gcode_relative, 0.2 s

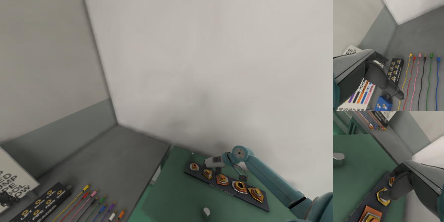R 335 -401 85, 3 0 -100, 69 72 2, 27, tips 15 18 124, 15 76 126, 6 43 74. L 408 341 257, 0 0 -100, -100 0 0, 96, tips 15 12 123, 21 -106 124, 4 -106 125. Base. Head -25 30. Camera 108 -38 690, 79 -36 -50, -42 -91 0

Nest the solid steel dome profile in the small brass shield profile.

T1 G91 G1 X-15.3 Y16.2 Z-0.2 A0.0 B-0.3 C16.2 S27.1
